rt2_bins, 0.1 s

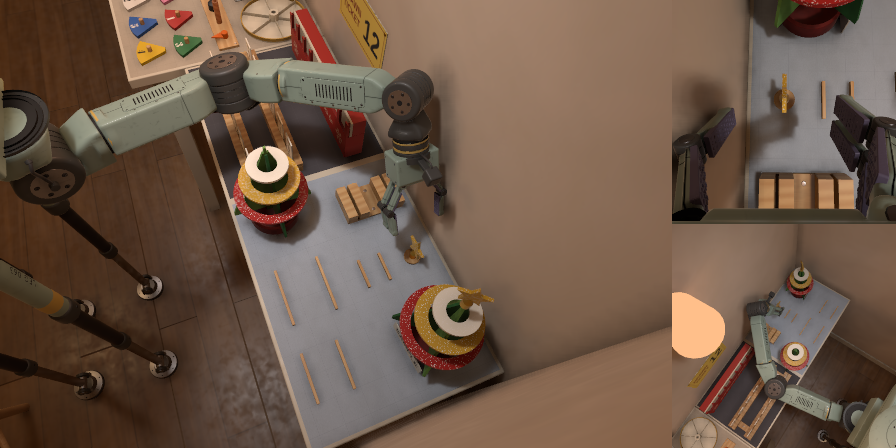R 845 -265 113, 2 -50 -86, -100 -3 0, 94. Base. Camera 533 -574 859, 19 41 -89, 94 -34 4

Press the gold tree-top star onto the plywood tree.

0 128 126 125 128 128 128 141 128 128 128
